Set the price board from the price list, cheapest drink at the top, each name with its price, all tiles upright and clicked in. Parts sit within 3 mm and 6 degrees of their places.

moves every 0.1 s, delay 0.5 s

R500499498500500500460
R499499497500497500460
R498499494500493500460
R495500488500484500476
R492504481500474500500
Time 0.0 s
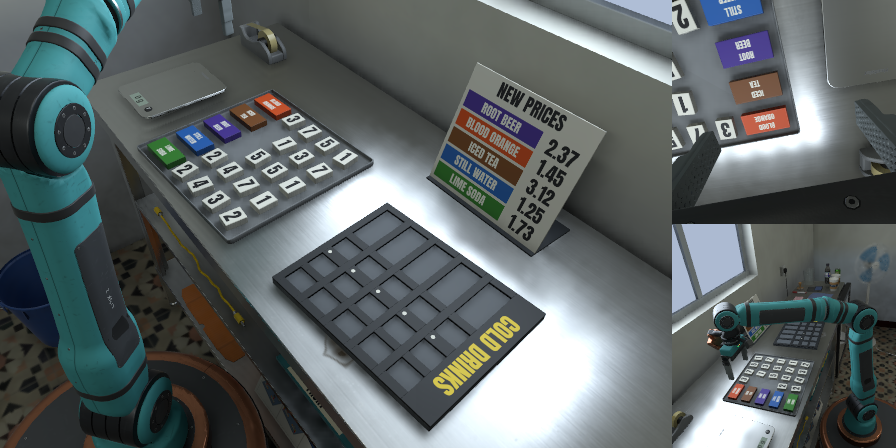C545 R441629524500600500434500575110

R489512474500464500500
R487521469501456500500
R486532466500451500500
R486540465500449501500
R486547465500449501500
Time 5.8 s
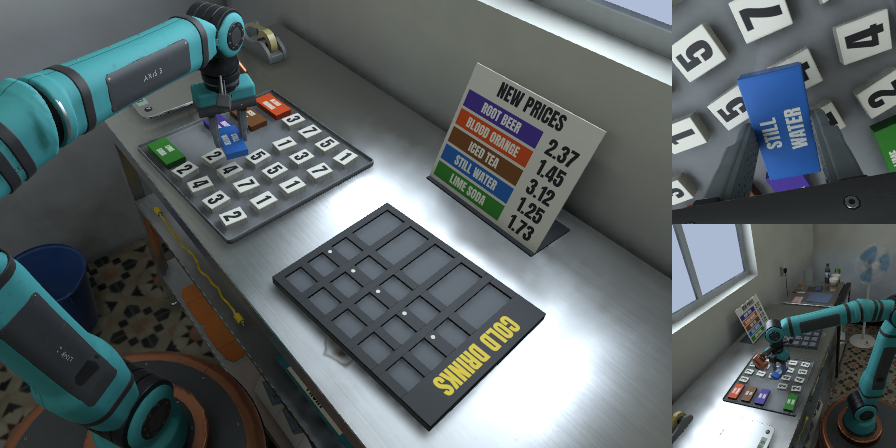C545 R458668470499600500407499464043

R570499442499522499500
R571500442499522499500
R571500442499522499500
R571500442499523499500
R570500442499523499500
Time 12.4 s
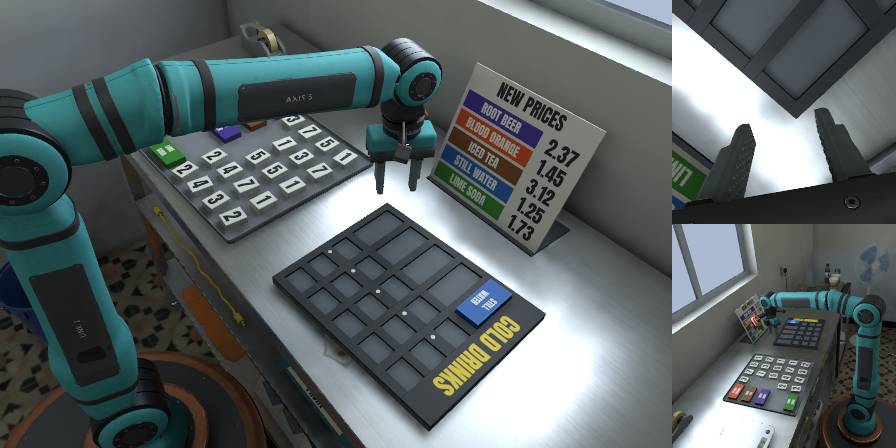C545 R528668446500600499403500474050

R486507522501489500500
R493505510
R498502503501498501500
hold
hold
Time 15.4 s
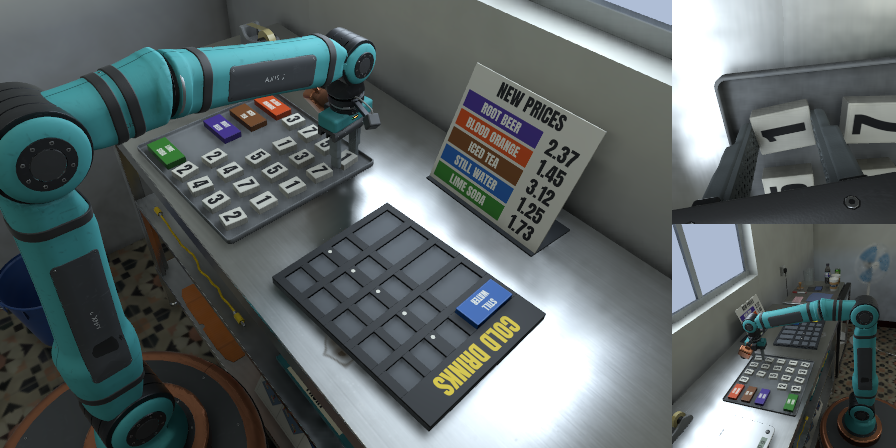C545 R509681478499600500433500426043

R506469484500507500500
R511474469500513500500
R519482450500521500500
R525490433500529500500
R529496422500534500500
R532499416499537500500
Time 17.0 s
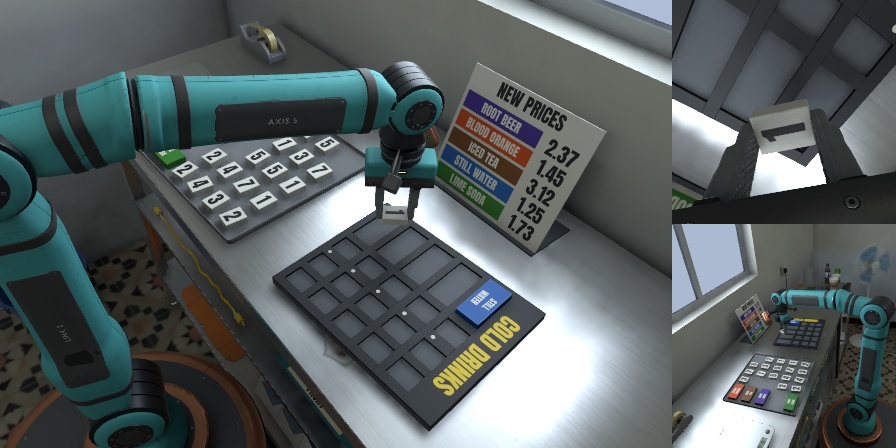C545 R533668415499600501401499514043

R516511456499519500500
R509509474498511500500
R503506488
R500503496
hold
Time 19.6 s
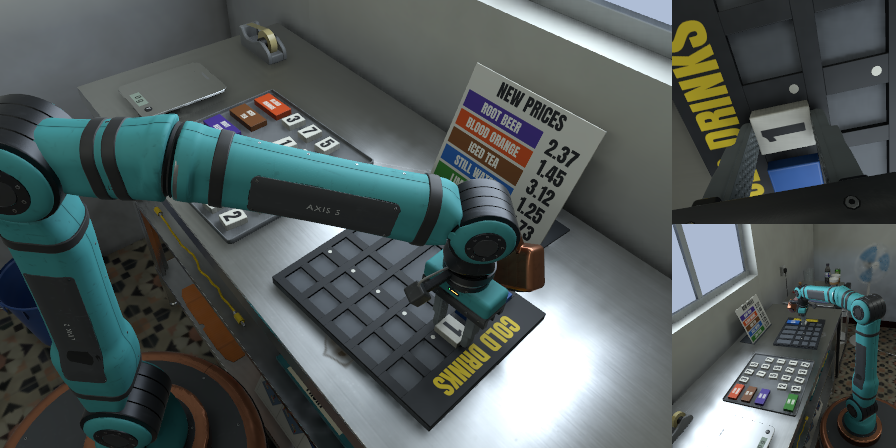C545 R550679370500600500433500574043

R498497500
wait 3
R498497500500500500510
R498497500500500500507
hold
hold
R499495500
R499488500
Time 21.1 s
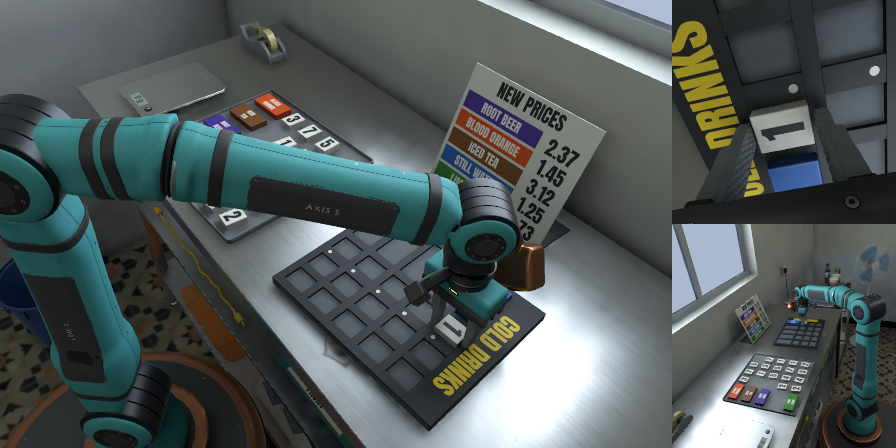C545 R550678370500600500433500574050

R442492538500476500500
R432496545500472500500
R426498548500469500500
R425499549500468501500
R425499550501468501500
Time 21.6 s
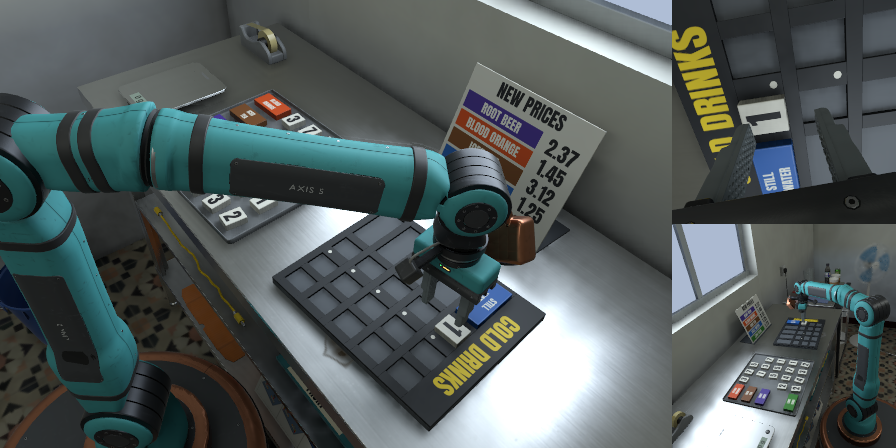C545 R542669376500600500424500565050

R425499550501468501500
R425499550501468501500
R426499548501469500500
R430500546501470501500
R433500543501472501500
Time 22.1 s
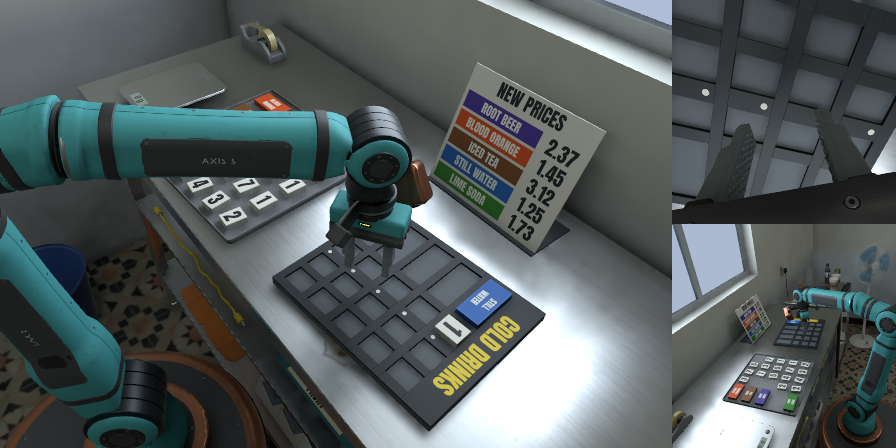C545 R511668397500600499403500525050

R438502541501474501500
R441504538501475501500
R448506534501478501500
R455508530501481501500
R467509521501486501500
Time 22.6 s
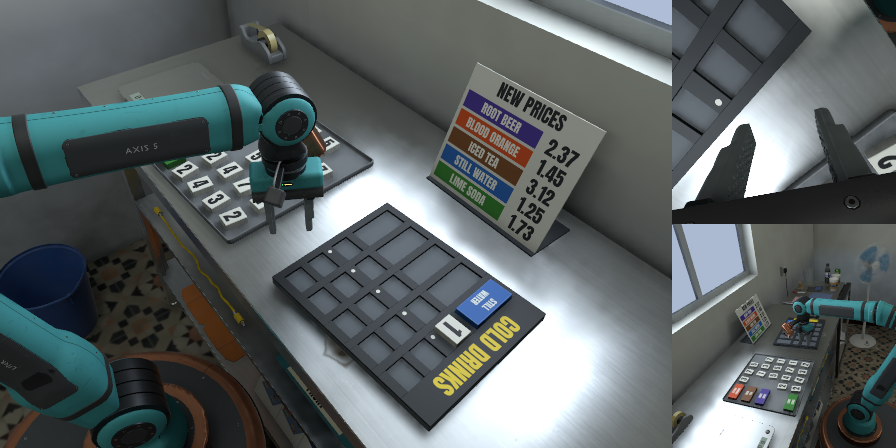C545 R480668418500600499402500479050

R480507513501492501500
R491505506
hold
hold
hold
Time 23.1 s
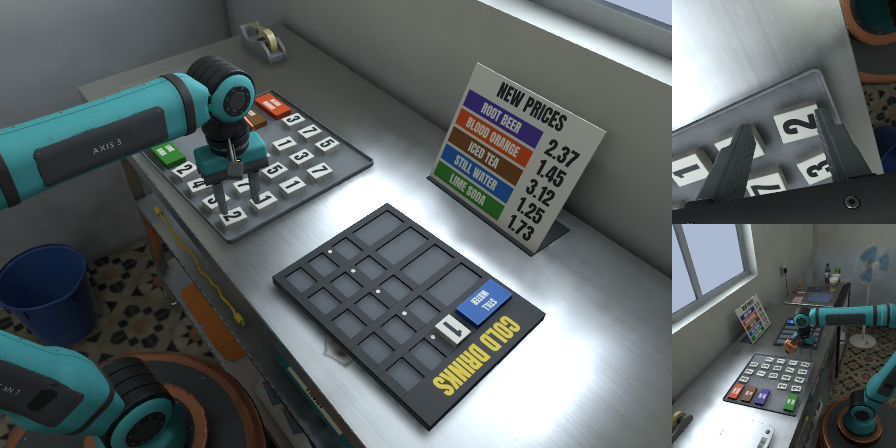C545 R459671432501600499414500449050

hold
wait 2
R500500499
hold
hold
R500499500
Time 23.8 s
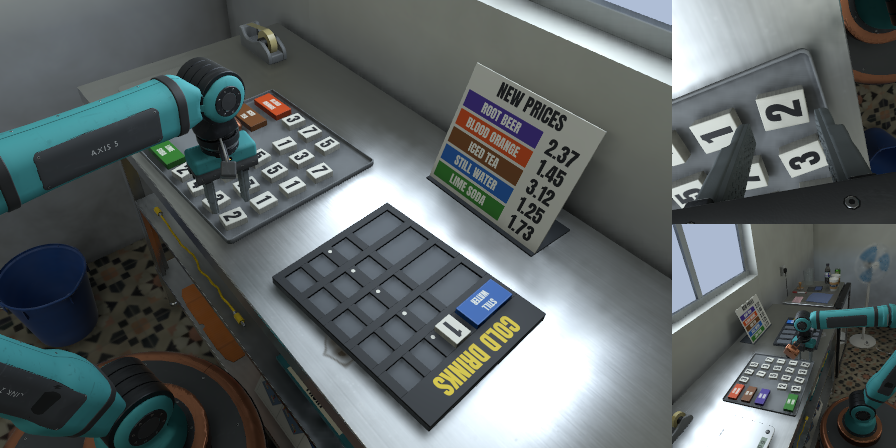C545 R457672434500600500415500447050

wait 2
R500507500
R500516500
R500521500
R500520500
R500515500
R499509500
R499504500
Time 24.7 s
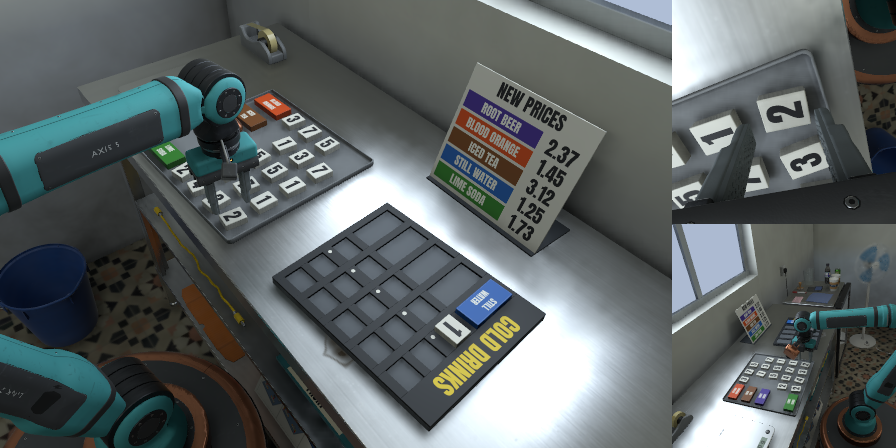C545 R457675434500600500415500447050

hold
R500500499
hold
hold
R499499500500499500460
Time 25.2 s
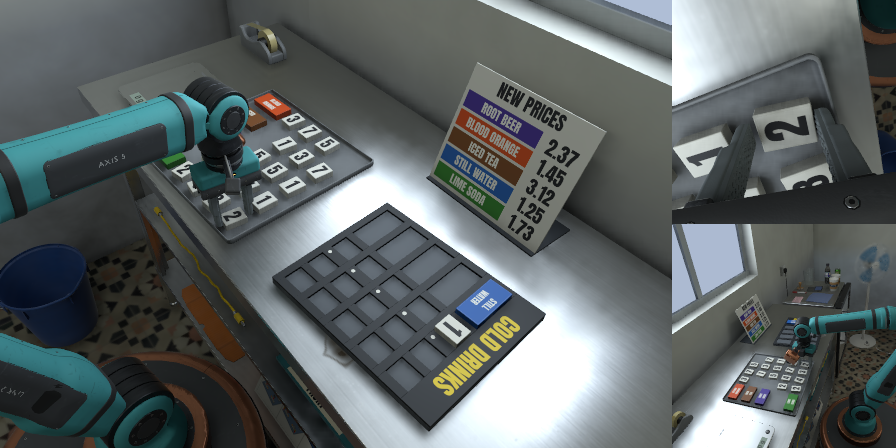C545 R457681434500600500415500447050

R499499500500499500460
R499499500500500500460
R500499500500500500490
R500498499500500500490
R500491499500500500490
R500482499
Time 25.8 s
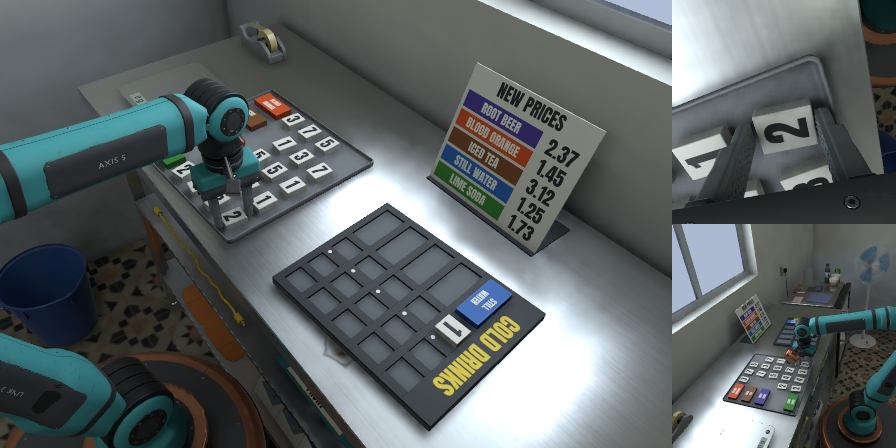C545 R457681434500600500416500446043

R502473497500501500500
R506468494500503500500
R517471484500509500500
R529478474500515500500
R540488465500520500500
R546494460499522499500
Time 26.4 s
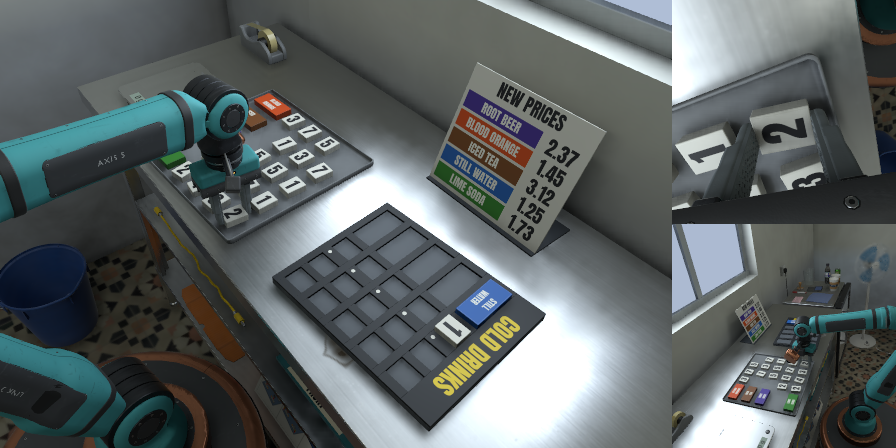C545 R457678434500600500416500446043

R549498456499523499500
R552500453499525499500
R554500451499526499500
R557500449499528499500
R560500446498529499500
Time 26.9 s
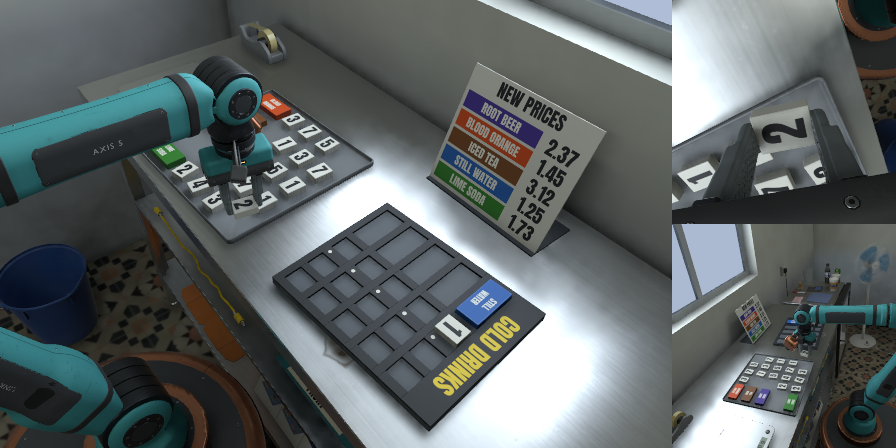C545 R468668425499600501407499463043

R563500443498531500500
R565500441498531500500
R566500441499532499500
R565501441499532499500
R564504442499531499500
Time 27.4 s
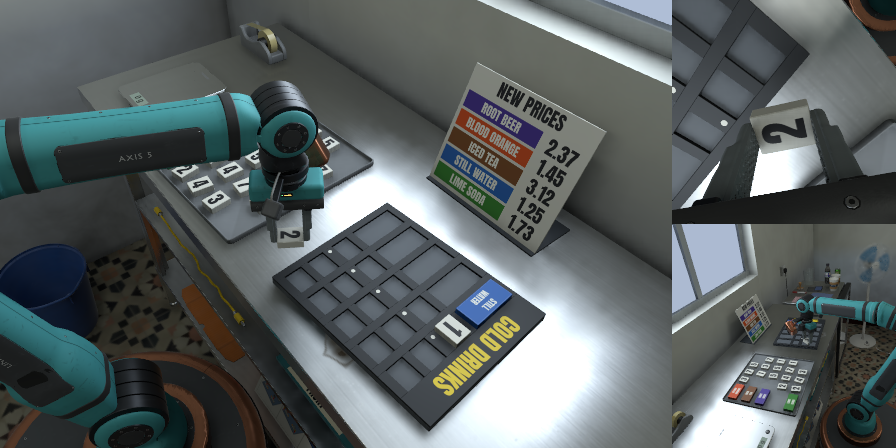C545 R491668404499600501400499501043

R562507444499530500500
R553511452499526500500
R542512462499521499500
R526511475499513499500
R513509486499507499500
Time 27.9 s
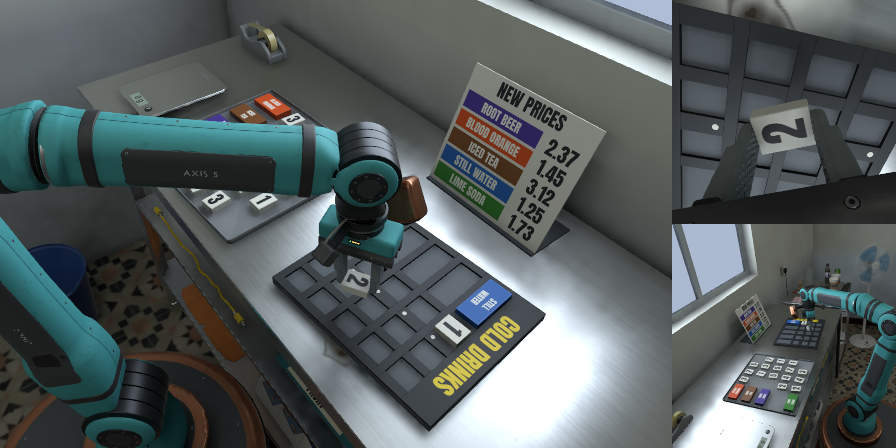C545 R519668379499600501412499547043

R505505495
hold
hold
hold
hold
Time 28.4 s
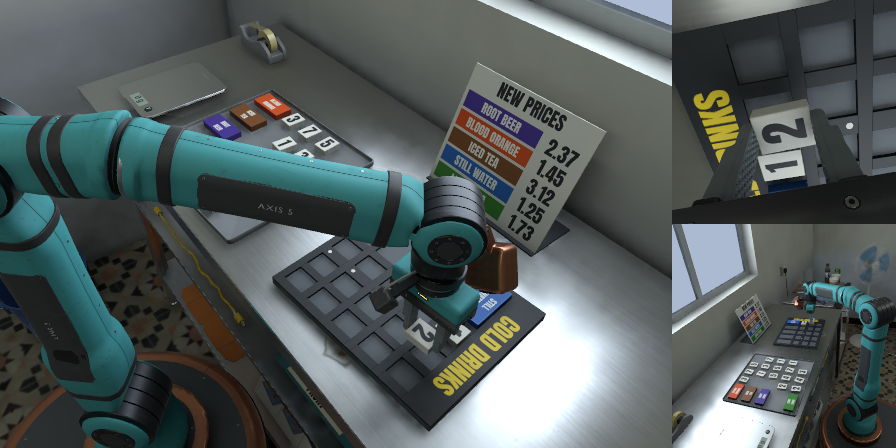C545 R539673362499600501431499573043

hold
hold
R498499500
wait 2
R498504500
R498509500500501500500
R498512500
R498511500
R498511500
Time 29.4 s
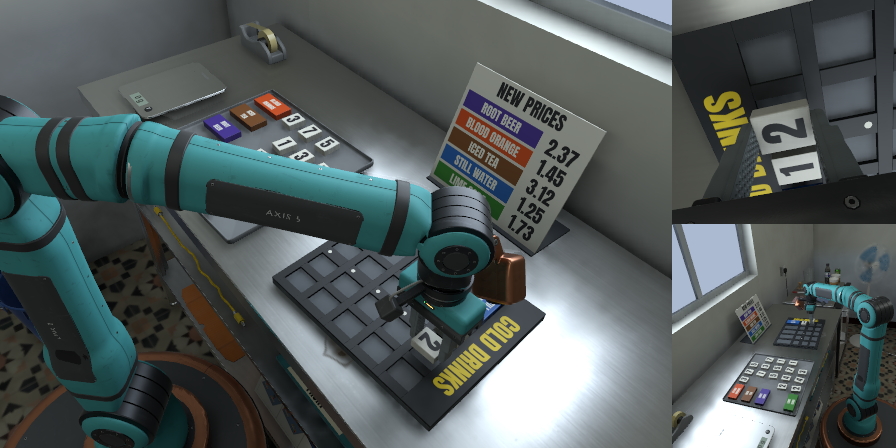C545 R540674361500600500432500574043

R499512500
R498514500
R498516500
R498517500
R498515500
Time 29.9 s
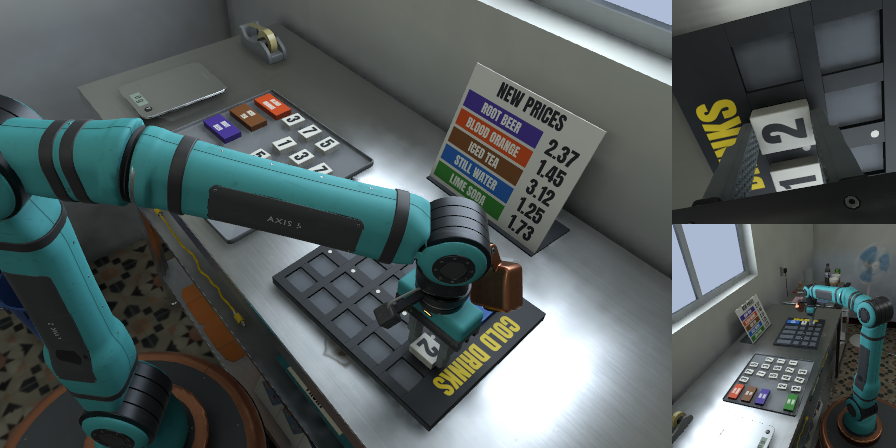C545 R539679361500600500433500574043

R498507500
R498499500
R498497500
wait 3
R498497500500500500510
R498497500500500500507
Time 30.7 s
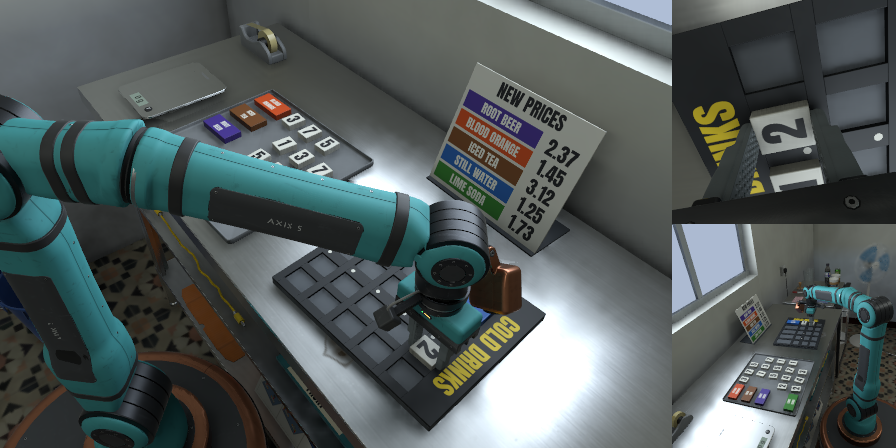C545 R539679361500600500433500574043

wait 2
R499495500
R499488500
R498481502500499500500
R497475506500498500500
R493474517500494500500
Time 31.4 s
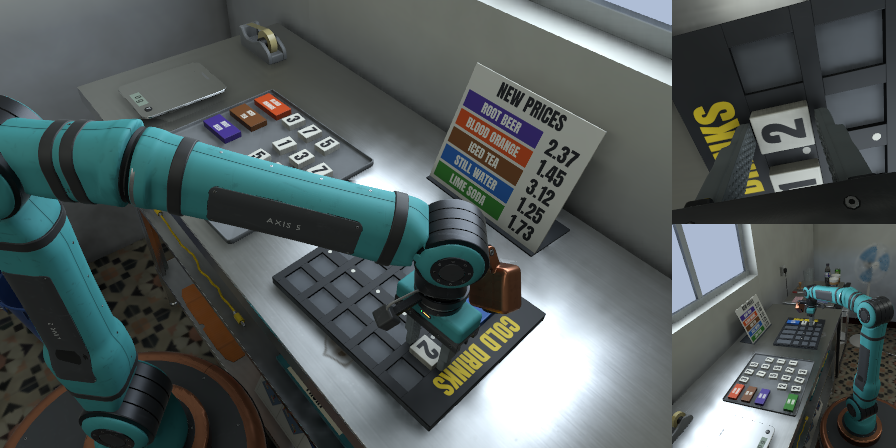C545 R539679361500600500433500574050

R488478533500489500500
R483485552500482500500
R477492569500476500500
R474497581500472500500
R471498587501470500500
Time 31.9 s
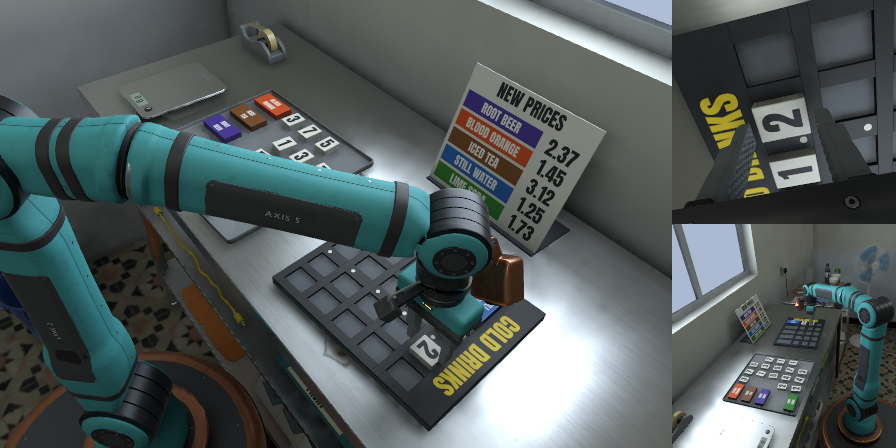C545 R539673362500600500432500573050

R470500589501469500500
R470499590501468500500
R470499590501468500500
R470499590501469500500
R470500590501469501500
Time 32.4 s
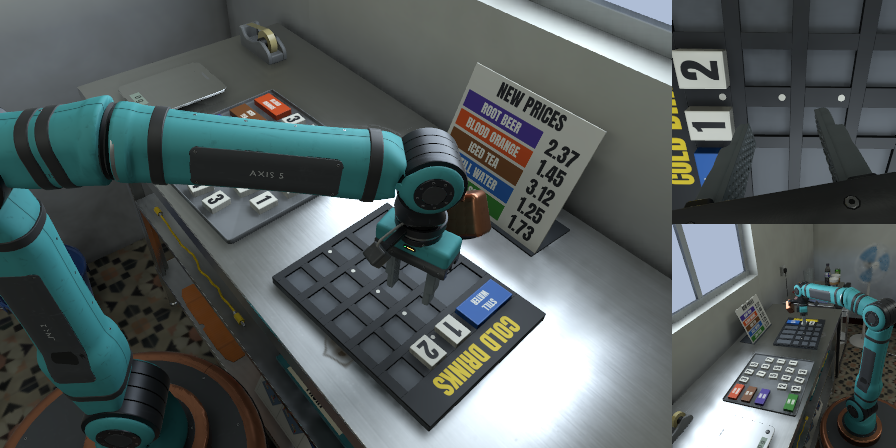C545 R531668388500600499412500548050

R470499591501469501500
R470499591502468501500
R470500590502469500500
R471501589502469500500
R472504587501470500500
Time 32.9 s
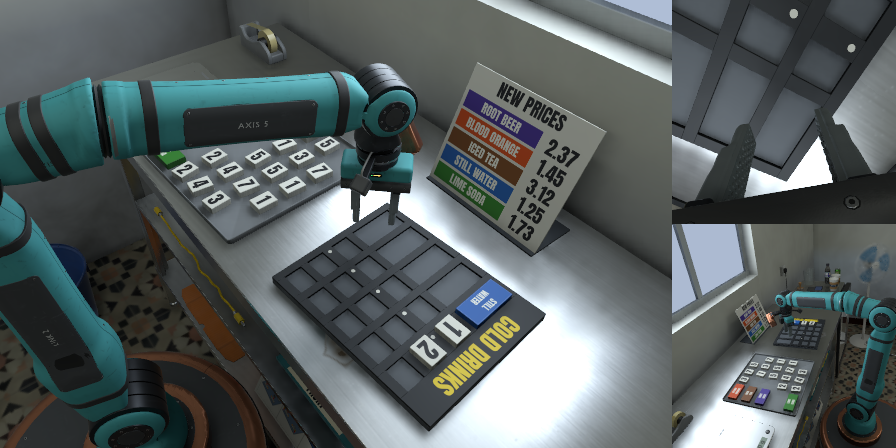C545 R519668427500600499400500503050

R475507579501472501500
R478509565501477501500
R484509546501484501500
R491508526501491500500
R496505512501496500500
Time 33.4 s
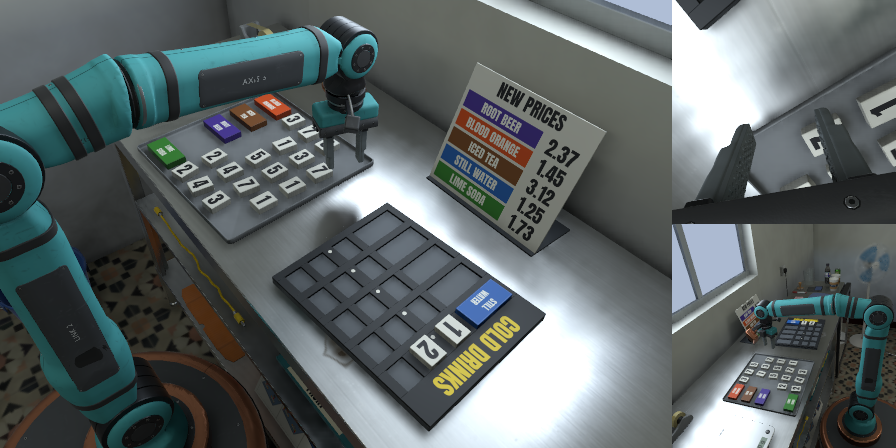C545 R507668467500600499410500457050

hold
hold
hold
hold
hold
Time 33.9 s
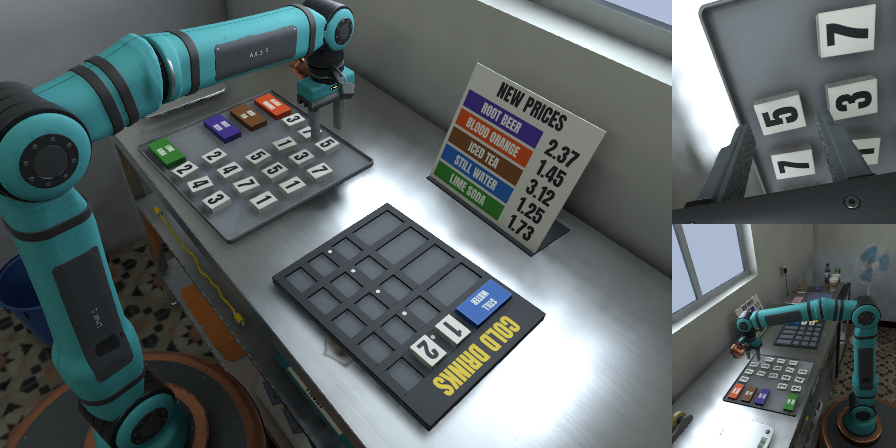C545 R500672489500600499425500434050

R500499499
R501499498
hold
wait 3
R499507499500500500505
R499515499
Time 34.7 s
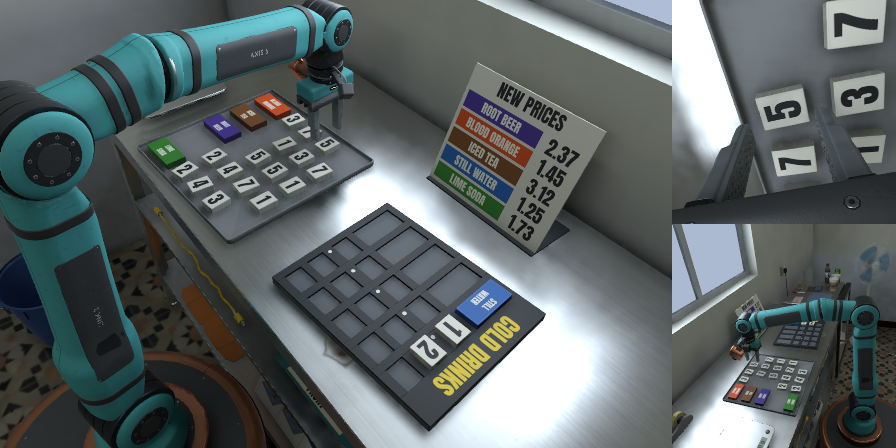C545 R500672490500600500425500433050

R499521499
R499520499
R499515499
R499509499
hold
